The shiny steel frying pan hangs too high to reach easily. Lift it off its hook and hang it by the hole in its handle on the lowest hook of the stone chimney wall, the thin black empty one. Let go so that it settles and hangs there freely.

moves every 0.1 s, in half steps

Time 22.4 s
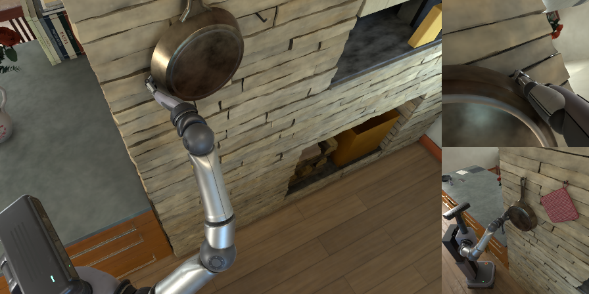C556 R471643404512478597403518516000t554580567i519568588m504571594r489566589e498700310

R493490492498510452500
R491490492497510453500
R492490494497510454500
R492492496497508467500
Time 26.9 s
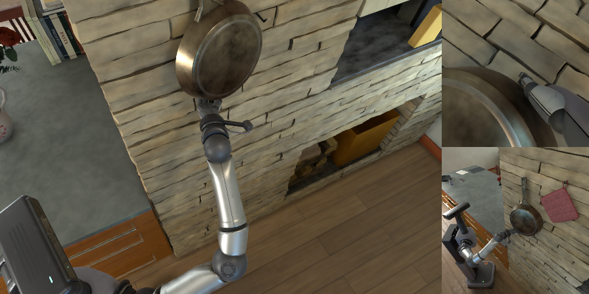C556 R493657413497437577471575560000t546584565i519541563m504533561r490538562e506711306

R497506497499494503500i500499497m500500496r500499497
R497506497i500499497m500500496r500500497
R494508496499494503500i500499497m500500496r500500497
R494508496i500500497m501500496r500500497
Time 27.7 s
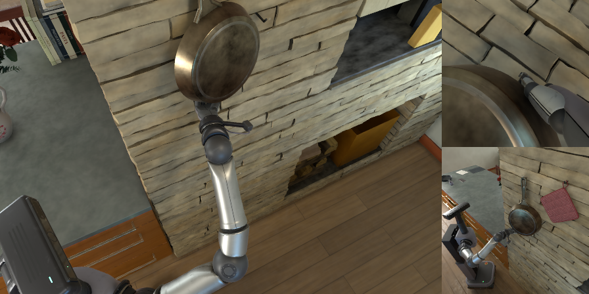C556 R492657411495438578466575557000t546584565i518538558m504531556r490536557e506711306

R494508496499494503500i501500497m500500496r500500497
R496508495499494503500i500500497m500500496r500500497
R497508497i500500497r500500497
Rt502499500i500500497m500501496r500500497
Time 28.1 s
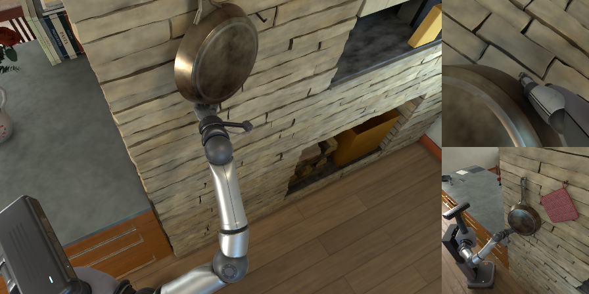C556 R491657410494439579464575555000t546584565i519537556m504530554r490536555e507711306

Rt504498501i500500497m500501496
Rt507497501i500500497r500500497
Rt507497502i500500497m500501496
Ri500500497r500500497
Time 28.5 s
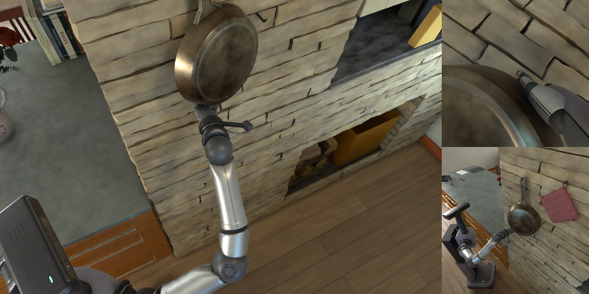C556 R491656410494439579464575555000t553581566i518536555m504529552r490534553e507711306

Rt502499501
R499510503500498500500t501499501i500502507m501503510r500501508
R499508503i500514525m500516530r500513527
R499506504498498501500i501527531m500539539r499525533
R499498503498496501500i501526524m499535529r499527526
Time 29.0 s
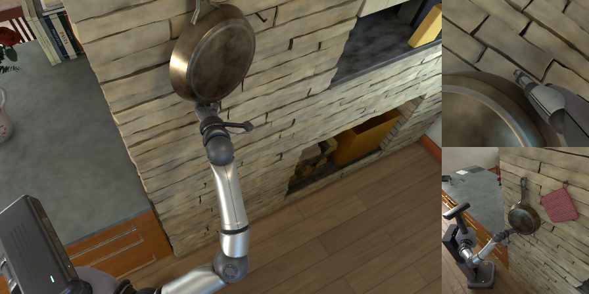C556 R491658411493440580463576554000t554580567i518546577m504541580r490543577e507711306

Ri501520511m500528513
R496496499496498501500i501512504m501513503r499510504
R497496499496498501500i501512502r500506501
R498496501496498501500i501510501
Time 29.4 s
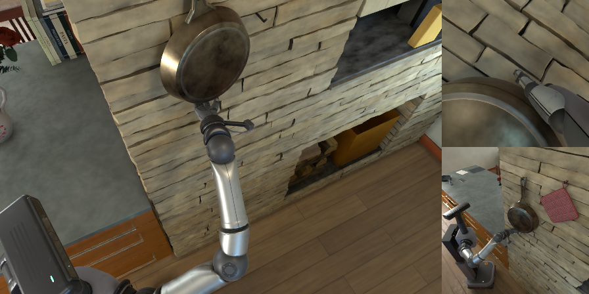C556 R491658411493441581462577552000t554580567i520569589m504570593r489563589e506711306

hold
R496498501496498499500i500502500
R498498501i500499500
R501498502497498499500i500497500
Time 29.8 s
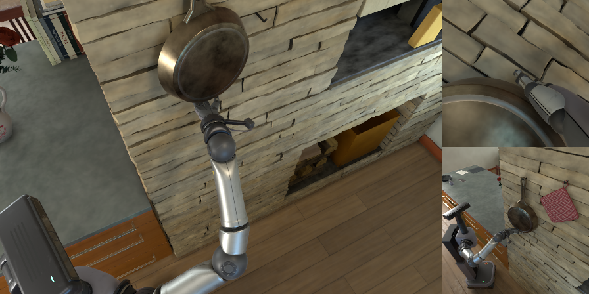C556 R491657412492443582462577550000t554580567i520575589m504571593r489565588e506710307

R501498502497498499500i500496500
R499500503i500495500
R499498503497498497500i500495500
R501498502i500495499
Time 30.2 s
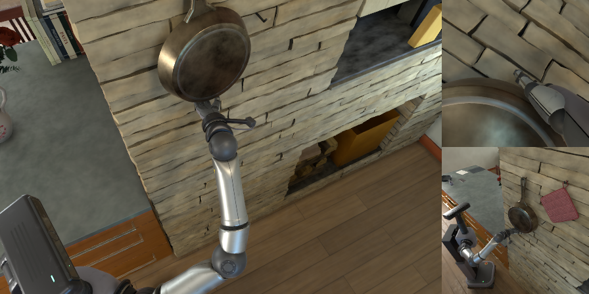C556 R492658412491444582461578549000t554580567i520570589m504571593r489565588e505710308

R501498502
R501498502497498499500i499497499
R503498503497498499500i499497500
R503498503
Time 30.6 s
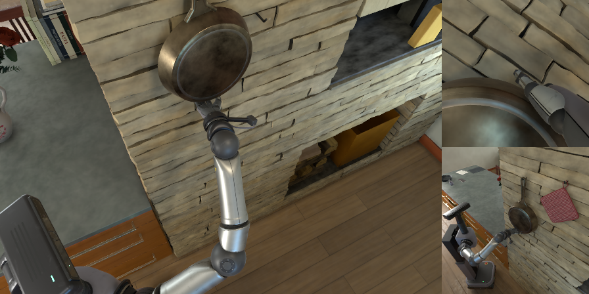C556 R492658413489445583462579547000t554580567i519568588m504571593r489565588e505710309

R503498503499498496500i500498500
R501498504
R501498502
hold
